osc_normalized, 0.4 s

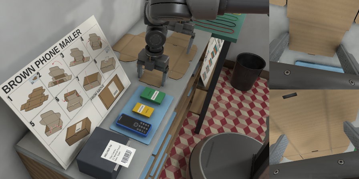R 500 -35 886, 0 35 -94, -100 1 0, 110. L 524 188 862, 0 0 -100, -100 3 0, 94. Base. Camera 281 895 1524, 29 -65 -70, -90 -43 2

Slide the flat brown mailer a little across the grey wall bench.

[0.000, -0.002, -0.069, 0.000, 0.000, 0.000, -0.99, -0.236, -0.028, 0.006, -0.001, 0.002, 0.013, -0.60, 0.000, 0.000, 0.000]
